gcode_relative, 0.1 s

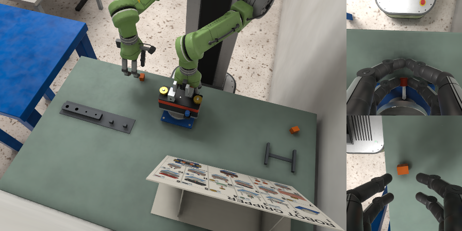R 389 -217 865, 0 0 -100, 100 3 0, 37, tips 19 -26 146, 18 27 146, -18 27 146, -18 -27 147. L 411 -1 814, -2 0 -100, -1 100 0, 0, tips 18 7 144, 18 -5 143, -18 -12 146, -18 12 146. Base. Camera 933 111 1603, -46 -15 -88, -30 95 -1

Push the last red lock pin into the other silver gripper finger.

T1 G91 G1 X0.0 Y0.0 Z0.0 A0.0 B0.0 C0.0 S37.4
T2 G91 G1 X-1.8 Y0.1 Z1.3
